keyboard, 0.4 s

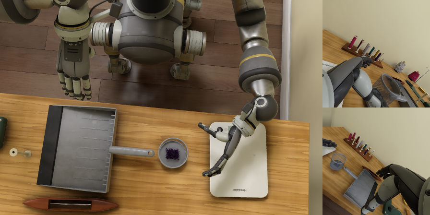R -149 692 206, 0 100 0, -10 0 -100, 81, tips 13 -10 103, 18 89 104, 3 90 105, -11 90 102, -24 88 86. L 112 899 58, -98 21 -6, -7 0 100, 81, tips 12 25 94, 18 -104 94, 3 -105 96, -11 -105 93, -24 -100 76. Camera 1022, 1 98 19, 100 -1 0

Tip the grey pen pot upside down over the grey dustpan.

L> a28 f25 s2 thumb 0 -12 8 index 0 14 10 middle 0 14 9 ring 0 11 8 little 1 8 6
